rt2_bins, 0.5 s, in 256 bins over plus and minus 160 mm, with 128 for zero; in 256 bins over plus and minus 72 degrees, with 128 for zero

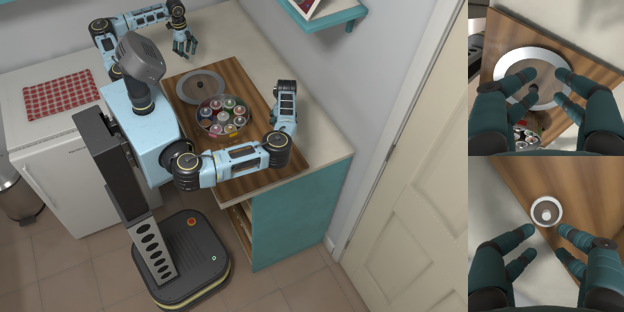R 559 -54 81, 7 9 -99, -81 59 0, 25, tips 19 -21 131, 19 21 131, -19 21 131, -19 -21 131. L 409 467 150, 4 -11 -99, 95 30 0, 21, tips 18 18 131, 19 -19 131, -19 -18 131, -19 18 131. Base. Camera -129 -873 1337, 28 51 -81, 85 -53 -4

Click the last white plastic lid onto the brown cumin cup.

0 128 128 105 128 128 128 196 128 128 128 128 128 128 128 128 128 128 128 128 128 128 128 128 128 128 206 128 128 128 128 128 128 128 128 128 128 128 128 128 128 128
